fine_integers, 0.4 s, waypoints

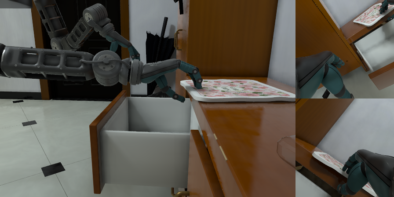R 670 -312 494, 71 4 -70, 70 3 71, 40, tips 15 20 125, 21 75 126, 4 75 126, -13 74 122. L 459 24 529, 0 0 -100, -100 0 0, 96, tips 15 12 123, 21 -106 124, 4 -106 125, -13 -107 122. Camera 557 -902 625, 1 97 -25, 100 -1 0
67016,-31171,49403,17246,18014,7573,3983,1470,2010,12466,2074,7497,12568,428,7489,12614,-1271,7408,12176,45949,2354,52940,-22214,22214,-2,9600,1505,1198,12309,2111,-10565,12424,396,-10618,12530,-1255,-10690,12154

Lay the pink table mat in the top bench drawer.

67124,-31185,49820,17262,18029,7549,2630,1470,2510,12466,2074,6666,12551,432,6606,12562,-1270,6645,12176,45903,2358,52931,-22217,22214,2,9600,1505,1197,12309,2111,-10565,12424,396,-10618,12530,-1255,-10690,12154
